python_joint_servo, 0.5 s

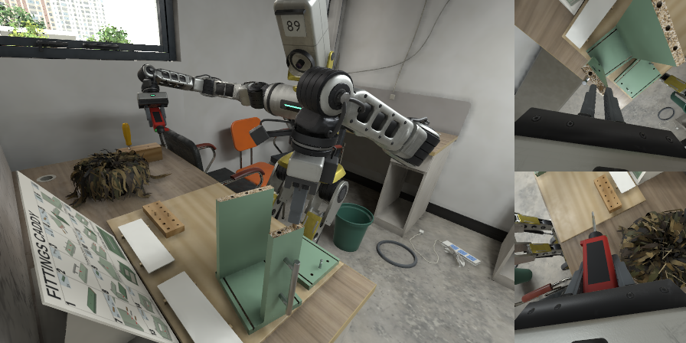R joints 70 85 -57 83 -61 94 -72, 403 -444 243, 15 53 -84, 96 -29 -1, 42. L joints 92 44 -68 66 84 -110 -43, 539 332 278, 3 -6 -100, -90 -44 0, 15. Torso joints 356. Base. Camera 869 530 533, -67 -60 -43, -69 72 6
right.servo_j([1.214, 1.492, -0.990, 1.448, -1.059, 1.636, -1.249])
right.gripper.move(0.042)
left.servo_j([1.614, 0.776, -1.180, 1.153, 1.466, -1.918, -0.750])
left.gripper.move(0.015)
torso.move(0.356)
base.move(0.000, 0.000, 0.000)

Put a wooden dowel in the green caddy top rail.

right.servo_j([1.214, 1.493, -0.990, 1.447, -1.057, 1.637, -1.250])
right.gripper.move(0.032)
left.servo_j([1.634, 0.742, -1.207, 1.127, 1.434, -1.953, -0.753])
